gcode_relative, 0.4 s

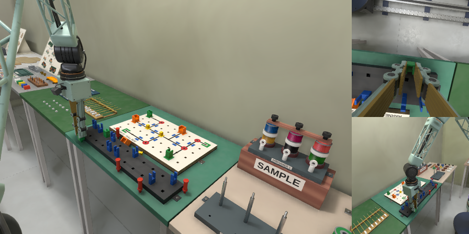R 461 593 38, 0 0 -100, 1 100 0, 19. Base. Camera 103 -249 530, 69 58 -43, 67 -74 7

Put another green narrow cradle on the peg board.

G91 G1 X4.6 Y-1.1 Z55.8 A-0.3 B0.1 C-2.5 S9.3
